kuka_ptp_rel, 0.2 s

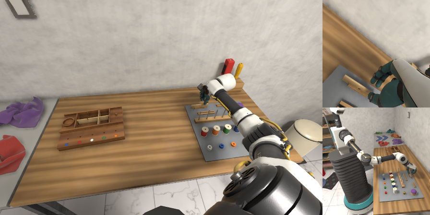R joints 14 56 71 46 -54 15, 452 -663 860, -1 0 -100, 88 -47 0, 17, tips 15 31 125, 24 63 126, 6 63 125, -10 40 66, -21 39 59. Torso joints 348. Base. Head -37 43. Camera 75 -56 1452, 56 -44 -70, -60 -80 2

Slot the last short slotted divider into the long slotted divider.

PTP_REL {A1 0.44, A2 -1.46, A3 -2.08, A4 -0.62, A5 1.40, A6 -1.46}
GRIP(17.4)
